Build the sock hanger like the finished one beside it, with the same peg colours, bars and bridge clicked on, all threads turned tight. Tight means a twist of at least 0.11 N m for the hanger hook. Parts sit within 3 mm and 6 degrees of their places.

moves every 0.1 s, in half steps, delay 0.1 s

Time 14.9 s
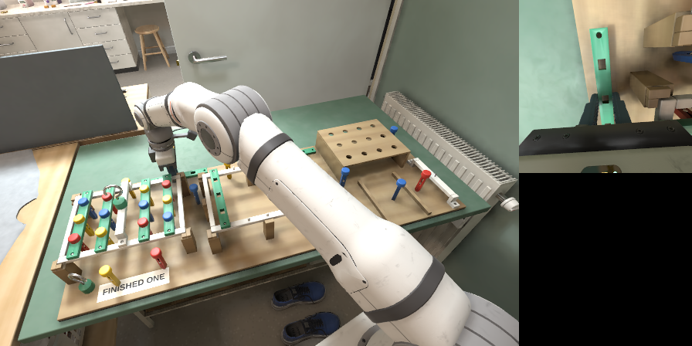C545 R428647400500600500527500404022e488558336

R521384486500482500500
R546388474500464500500
R579418456500436500500
R605452439500414500500
R625482430498400498500
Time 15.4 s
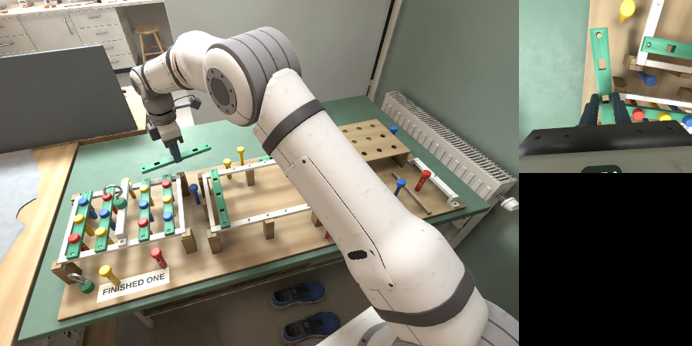C545 R442625392499600501563501422022e500532327

R631494427498394498500
R632506425498392498500
R628512426500394500500
R615522435500406500500
R594530446500420498500
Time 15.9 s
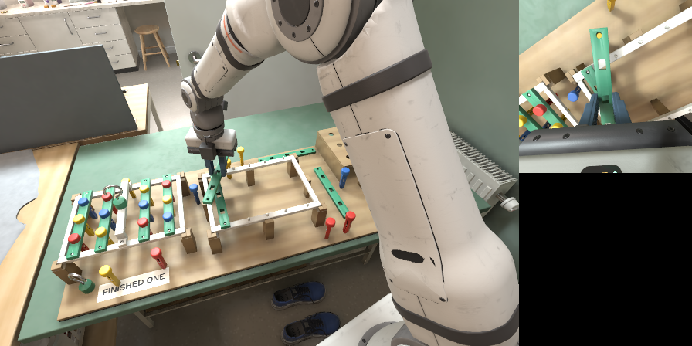C545 R473626374499600501600501501022e518511314

R561528465500448498500
R533518481500472498500
R513508493500490500500
hold
hold
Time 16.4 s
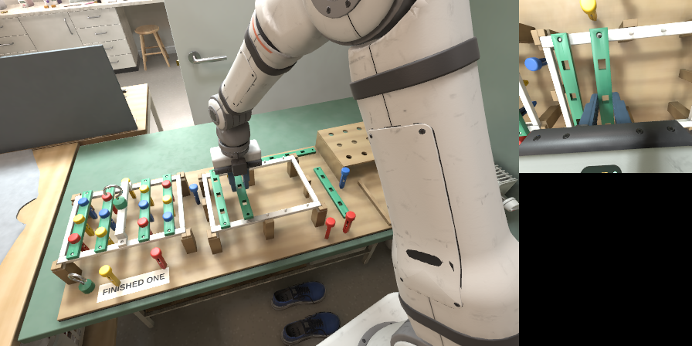C545 R482631369499600501597500526022e522509313

hold
hold
R500504502498500498500
R500508502
R500512502
R500512500
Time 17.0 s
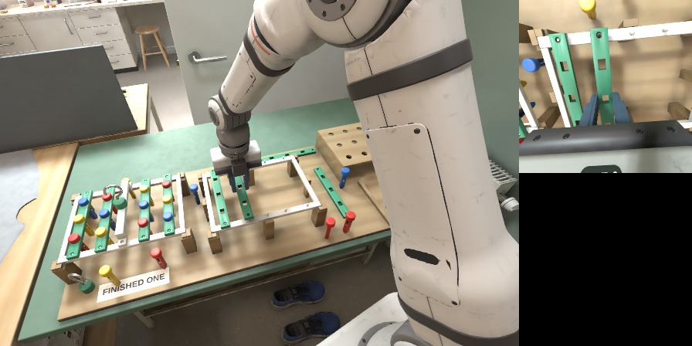C545 R482632369500600500597500526022e521510314

R502510500
R500510500
R500512500
R500512500
R500514500
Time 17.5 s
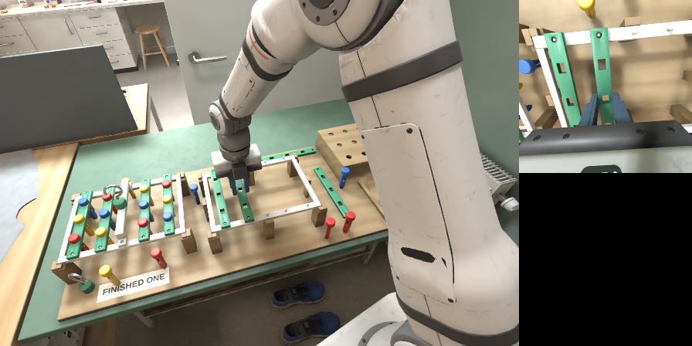C545 R482634369500600500597500526022e520511315

R500518500
R500524500
R500526500
hold
hold
R500512500
